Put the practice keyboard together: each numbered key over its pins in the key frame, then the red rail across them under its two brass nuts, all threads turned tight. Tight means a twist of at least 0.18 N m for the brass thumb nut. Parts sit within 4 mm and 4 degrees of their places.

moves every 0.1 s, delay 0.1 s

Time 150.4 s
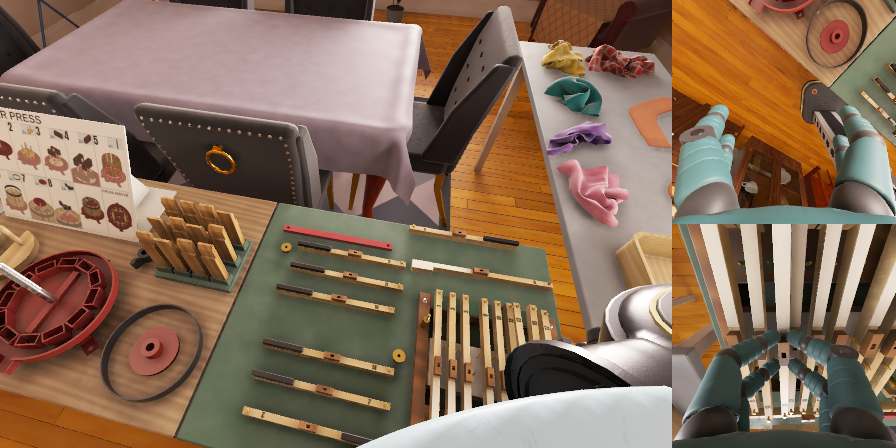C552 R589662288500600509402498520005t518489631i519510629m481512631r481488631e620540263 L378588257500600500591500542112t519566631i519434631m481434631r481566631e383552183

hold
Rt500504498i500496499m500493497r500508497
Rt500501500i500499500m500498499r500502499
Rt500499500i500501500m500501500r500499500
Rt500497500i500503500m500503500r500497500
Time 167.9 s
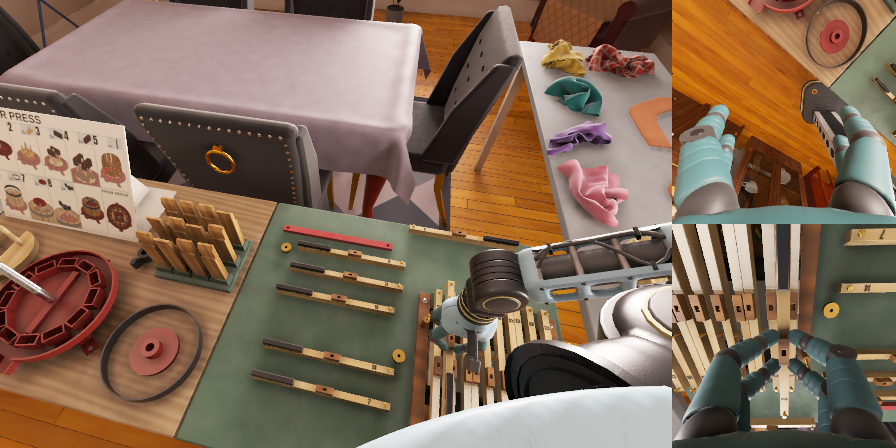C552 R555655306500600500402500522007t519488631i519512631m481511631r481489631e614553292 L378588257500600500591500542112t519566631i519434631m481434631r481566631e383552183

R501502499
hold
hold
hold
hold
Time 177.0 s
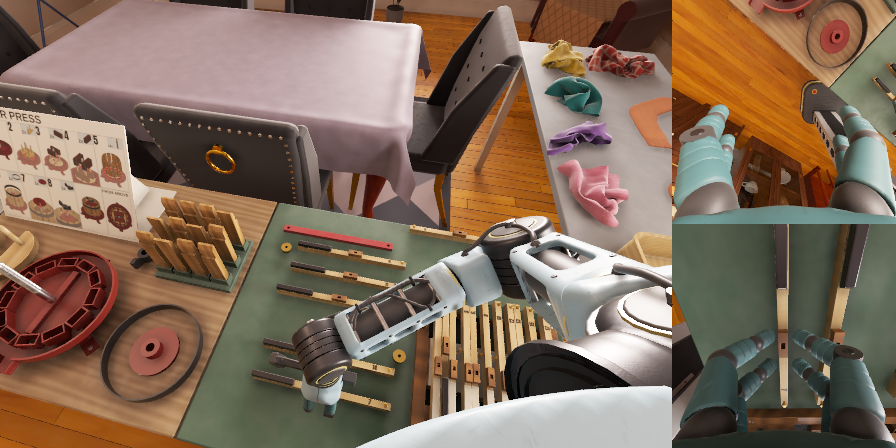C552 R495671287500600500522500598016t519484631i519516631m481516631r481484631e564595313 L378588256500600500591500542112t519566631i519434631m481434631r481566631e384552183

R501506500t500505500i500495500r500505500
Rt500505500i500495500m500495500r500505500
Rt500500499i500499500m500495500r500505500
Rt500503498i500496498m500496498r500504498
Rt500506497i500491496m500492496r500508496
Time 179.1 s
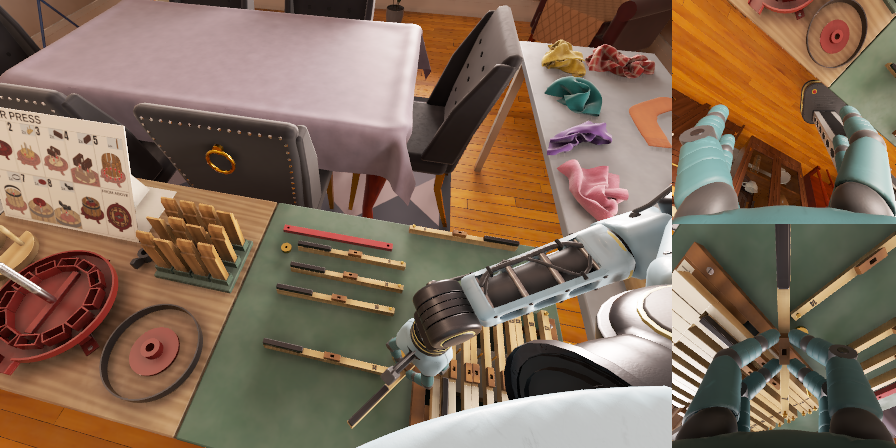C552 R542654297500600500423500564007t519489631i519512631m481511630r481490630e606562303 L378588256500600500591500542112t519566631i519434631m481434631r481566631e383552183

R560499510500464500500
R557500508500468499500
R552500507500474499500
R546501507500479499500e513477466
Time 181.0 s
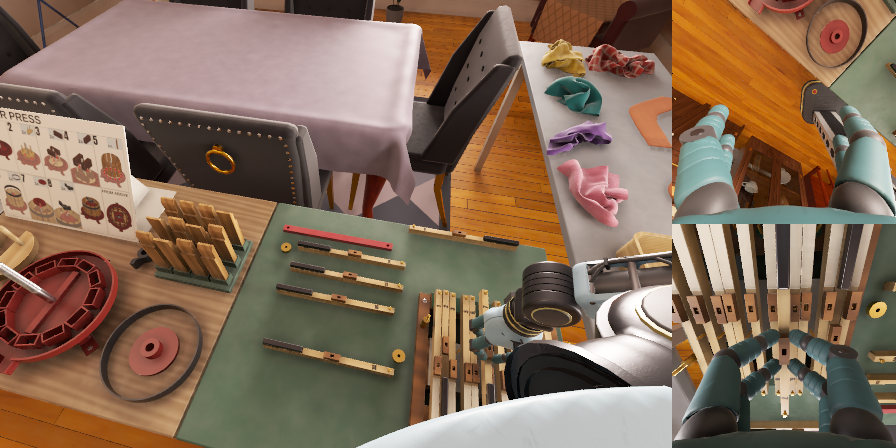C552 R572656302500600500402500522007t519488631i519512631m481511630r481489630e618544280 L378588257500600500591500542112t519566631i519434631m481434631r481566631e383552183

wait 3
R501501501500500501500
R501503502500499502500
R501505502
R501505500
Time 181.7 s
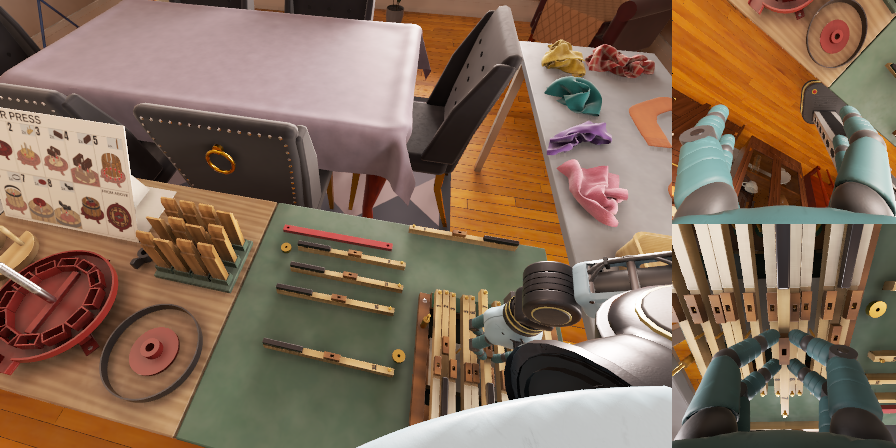C552 R572657303499600500402499521007t519488631i519512631m481511630r481489630e618544281 L378588257500600500591500542112t519566631i519434631m481434631r481566631e383552183

R501505499
R501504499
hold
hold
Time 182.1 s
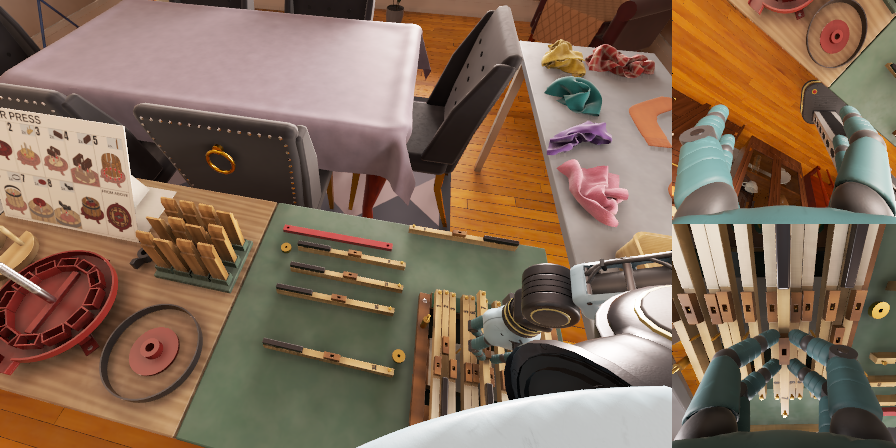C552 R572658303499600500402499521007t519488631i519512631m481511630r481489630e618545282 L378588257500600500591500542112t519566631i519434631m481434631r481566631e383552183

hold
R500504499499501500500
R500507499
R500508500
R500506501500499501500
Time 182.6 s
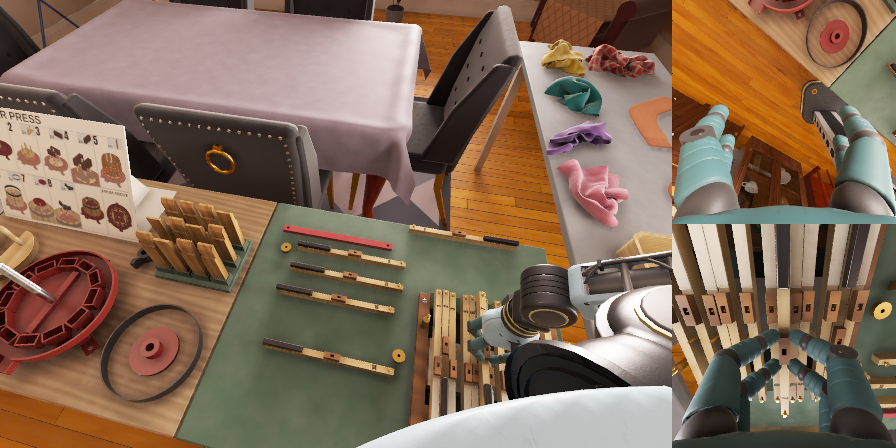C552 R572660303499600499402499522007t519488631i519512631m481511630r481489630e617547283 L378588257500600500591500542112t519566631i519434631m481434631r481566631e383552183

R500506501
R500507500500500500500
R501506500
R501504499
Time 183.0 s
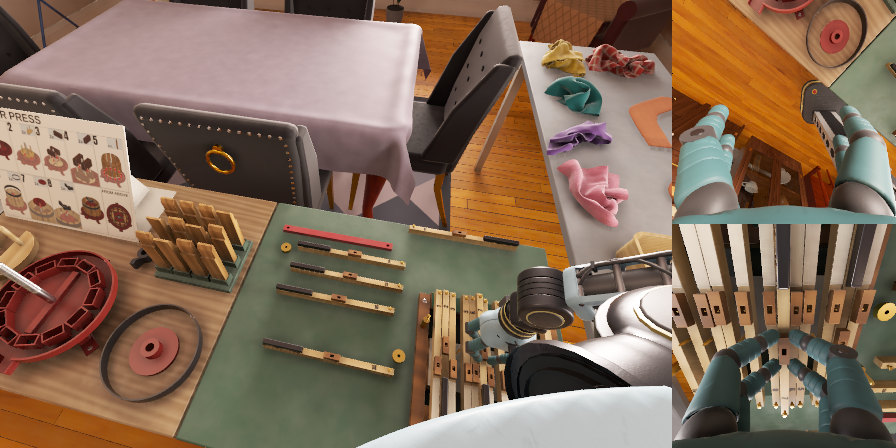C552 R572662303498600499402499521007t519488631i519512631m481511630r481489630e617548285 L378588257500600500591500542112t519566631i519434631m481434631r481566631e383552183

R500502498
R499501497
R500501498
R501502500
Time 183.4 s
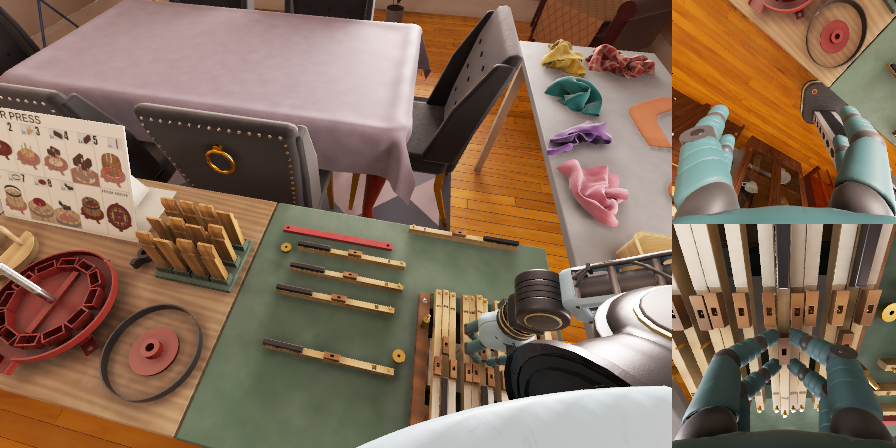C552 R572663303499600499402499522007t519488631i519512631m481511630r481489630e617548286 L378588257500600500591500542112t519566631i519434631m481434631r481566631e383552183

R501504501
R501505500
R500504500
R500503499
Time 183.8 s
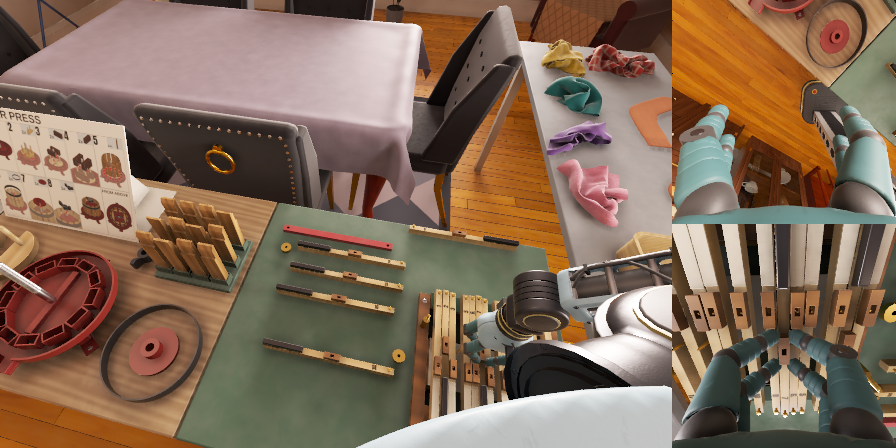C552 R572664303498600499402499522007t519488631i519512631m481511630r481490630e616549287 L378588257500600500591500542112t519566631i519434631m481434631r481566631e383552183

Rt499504499i501491497m501494498r501505499
Rt499505499i501490496m501494498r501506498
Rm501493497
Rt500506498i501489495m501492497r501507497
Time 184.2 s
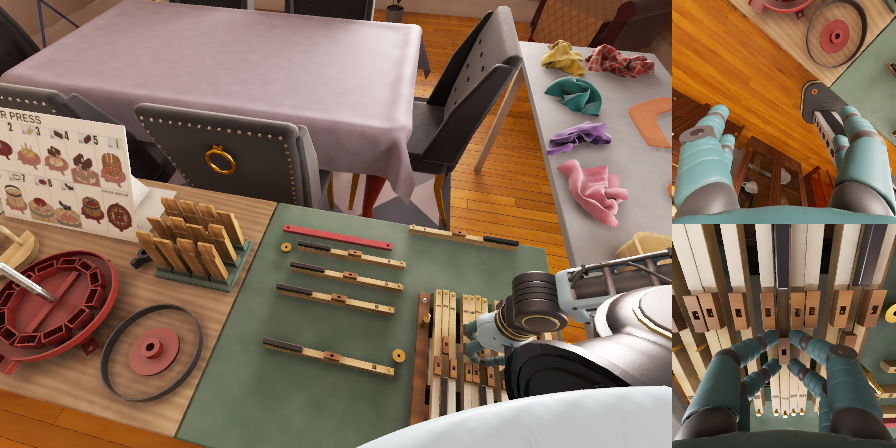C552 R572665303499600499402499522007t519489631i519512631m481511630r481490630e616549287 L378588257500600500591500542112t519566631i519434631m481434631r481566631e383552183

R501503500i501489495m501492497r501507497
Ri501489495m501492497
Rt500504499i500492497m500494498r500505499
Rt500501499i500497499m500498499r500502499
Rt500499500i500501500m500501500r500499500
Rt500497500i500503500m500503500r500497500
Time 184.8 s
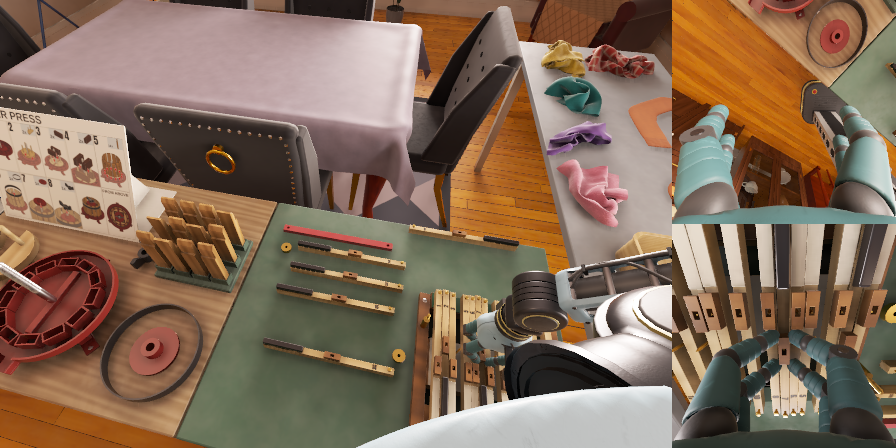C551 R572665303499600499402499522008t519488631i519512631m481512630r481489630e617549287 L378588257500600500591500542112t519566631i519434631m481434631r481566631e383552183

Rt500496500i500504500m500504500r500496500
Ri500503500
hold
Rt500497501i500503501m500503501r500497501
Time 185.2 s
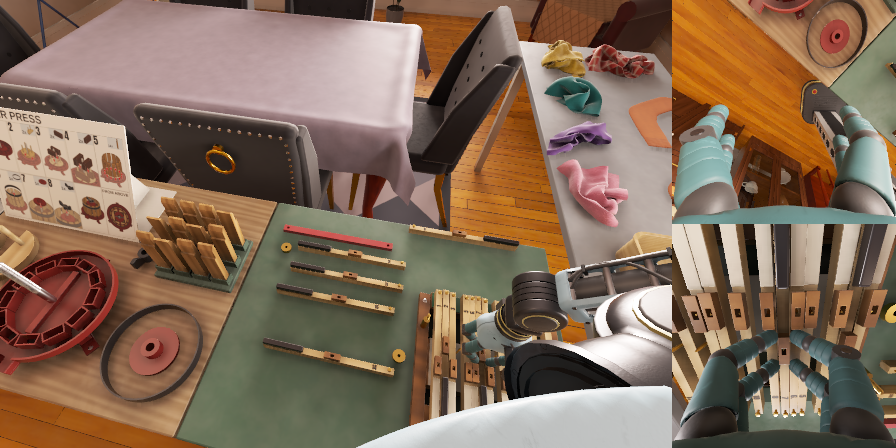C551 R572665303499600499402499522012t519486630i519514630m481513630r481487629e617549287 L378588257500600500591500542112t519566631i519434631m481434631r481566631e383552183

R501501499m500503501r500497501
R501497499i500503501r500496501
R501493499t500497502i500503501m500503501r500496502
R500486500t500498501m500501500r500498501
R495482500500501500500i500501500
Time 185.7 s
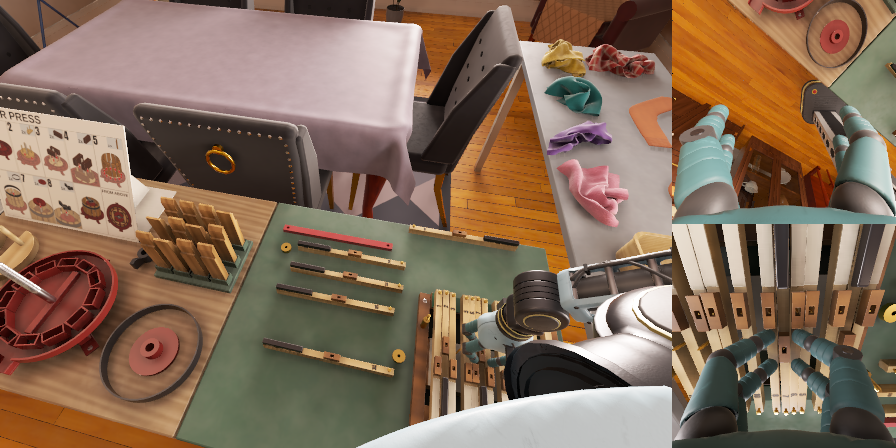C552 R572663303499600499402499522017t519483632i519517631m481516631r481484631e617548285 L378588257500600500591500542112t519566631i519434631m481434631r481566631e383552183

R480483500500506500500t500501499
R463488499500514500500m500500501
R447493499500523500500m500501501
R439497500500531500500
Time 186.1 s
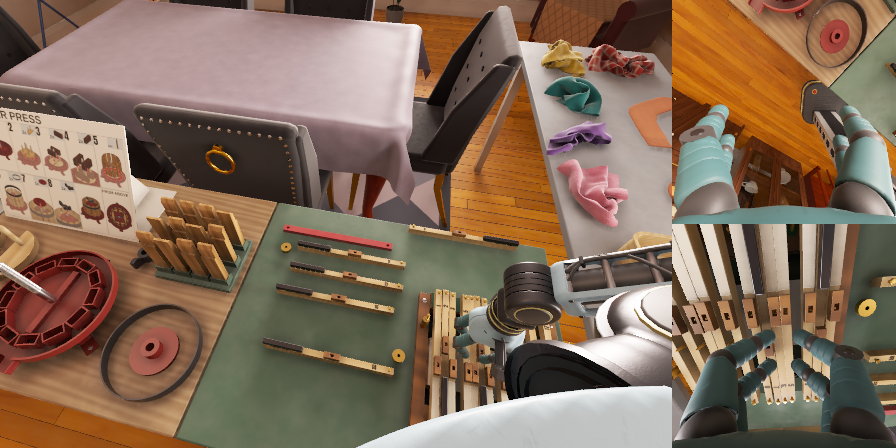C551 R559658303499600499408499539017t519484631i519517631m481516631r481484631e616550289 L378588257500600500591500542112t519566631i519434631m481434631r481566631e383552183

R438499500500537500500
R440499500500541500500
R443499499500542500500e465530542
R444499498500543500500e460529540
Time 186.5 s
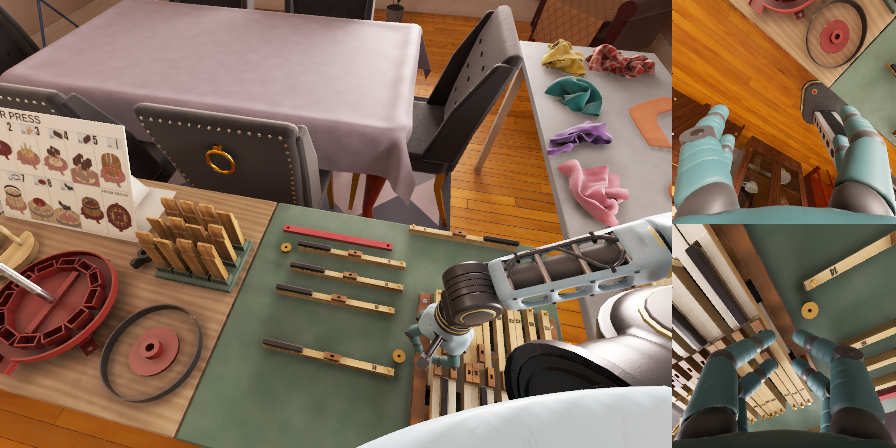C552 R541658303499600499431500573017t519484631i519517631m481517631r481484631e606562303 L378588257500600500591500542112t519566631i519434631m481434631r481566631e383552183

R445500499501543500500
R445500499500543500500
R443500499500542500500
R442501499500540500500
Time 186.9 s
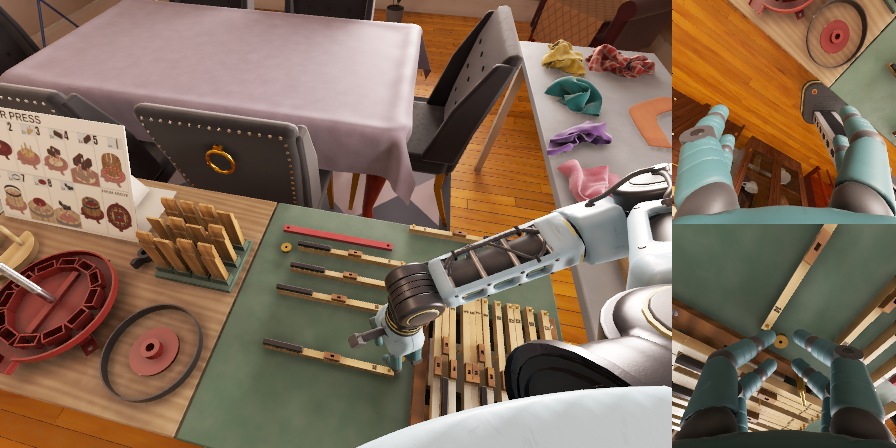C552 R521658303500600500475500597017t519484631i519517631m481517631r481484631e591572315 L378588256500600500591500542112t519566631i519434631m481434631r481566631e384552183

R444504499500536500500
R448508499500531500500
R458514499500524501500e459522506
R470519499501517501500
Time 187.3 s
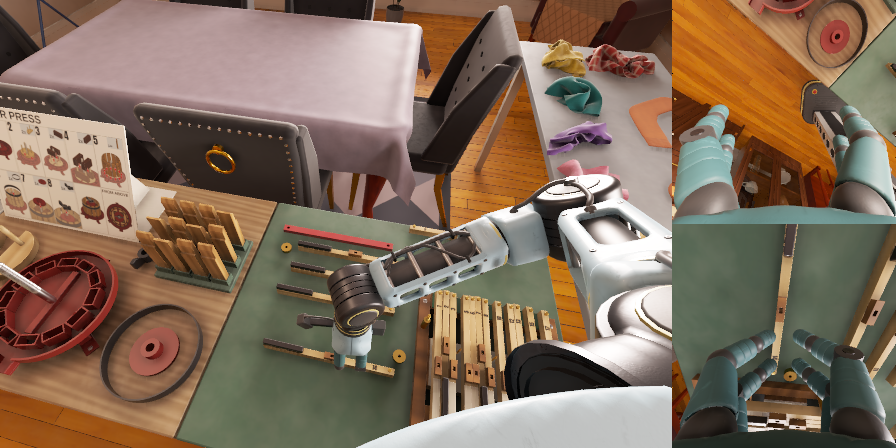C552 R502661303501600499516501599017t519484631i519517631m481517631r481484631e574582319 L378588256500600500591500542112t519566631i519434631m481434631r481566631e384552182

R483519499501509501500
R493516500
hold
R501504500
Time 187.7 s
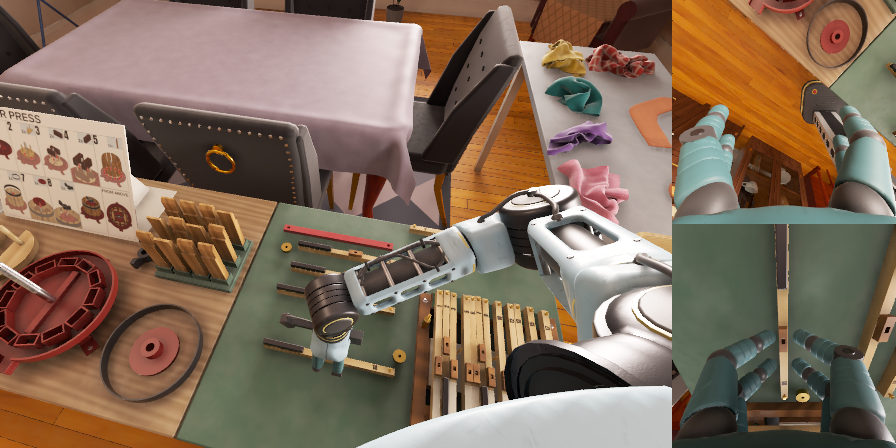C552 R498666303500600500522500598017t519484631i519517631m481517631r481484631e569586319 L378588256500600500591500542112t519566631i519434631m481434631r481566631e384552182

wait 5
R502500500
hold
R502500500
hold
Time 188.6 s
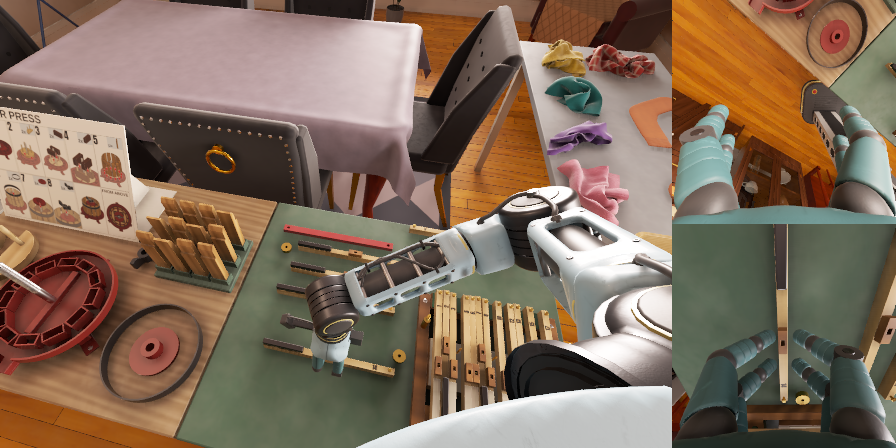C552 R499666303500600500522500598017t519484631i519517631m481517631r481484631e569586319 L378588256500600500591500542112t519566631i519434631m481434631r481566631e384552183

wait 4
R501505498500501500500
R501511497
R501514497
R501513498t500504500i500495500m500495500r500504500
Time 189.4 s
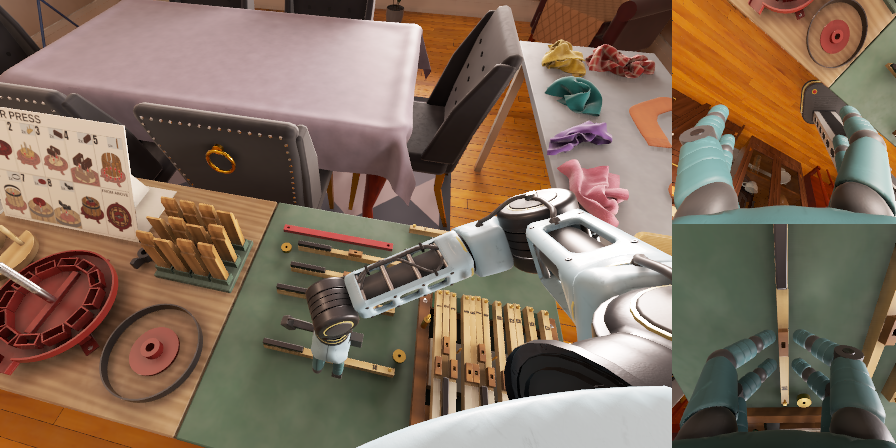C552 R498670302500600500522500597017t519484631i519517631m481517631r481484631e568587318 L378588256500600500591500542112t519566631i519434631m481434631r481566631e384552183

R501510499
R501506500i500495500m500495500r500504500
Rt500504500i500495500m500495500r500505500
Rt500499500i500499500m500499500
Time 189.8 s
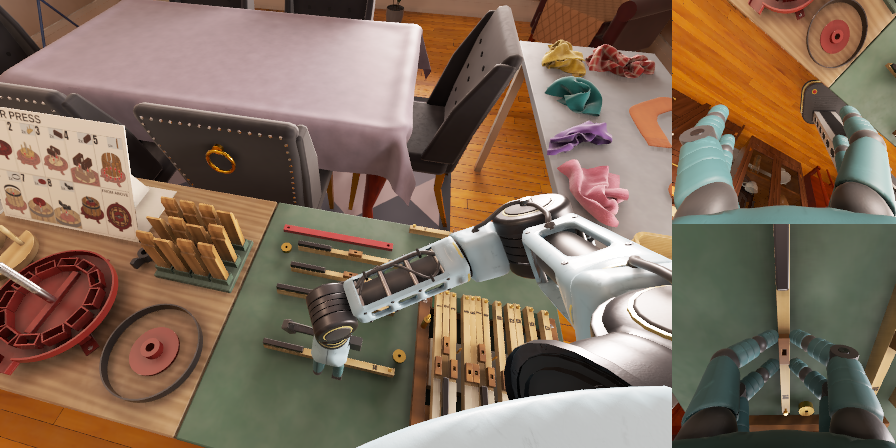C552 R498672302500600500522500597009t519488631i519513632m481512632r481488631e568588317 L378588256500600500591500542112t519566631i519434631m481434631r481566631e384552183

Rt500499500i500499499m500498499r500501500
Rt500503499i500494497m500493497r500505498
Rt500507497i500489495m500488495r500509495
R501499500t500505498i500493497m500492497r500507497
R501492499i500494498
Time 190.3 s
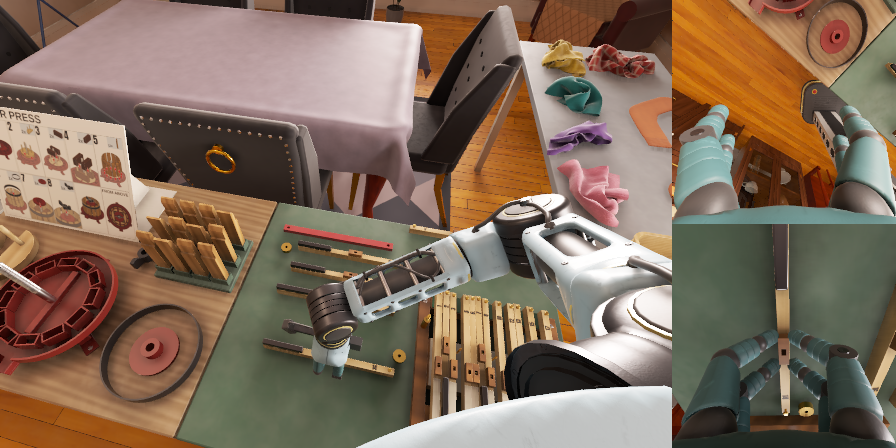C552 R498672302500600500522500597007t519488630i519511630m481511631r481489631e568588317 L378588256500600500591500542112t519566631i519434631m481434631r481566631e384552183

R502482499500499500500t500503499
R508468499500496500500r500506498
R517458499500492500500
R536459498500484500500e536470503
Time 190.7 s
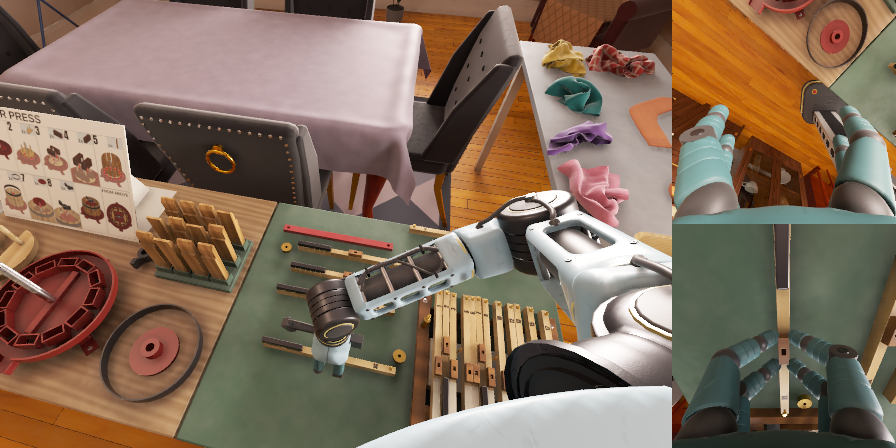C552 R500665302500600500520500598008t519488630i519512631m481511631r481489631e572584319 L378588256500600500591500542112t519566631i519434631m481434631r481566631e384552182

R554467497500477500500t500505498i500492497m500492497r500507497e551464496
R567480495500471500500i500491496r500509496e559462486
R571490494499467500500t500506498m500491496
R570497494499464499500
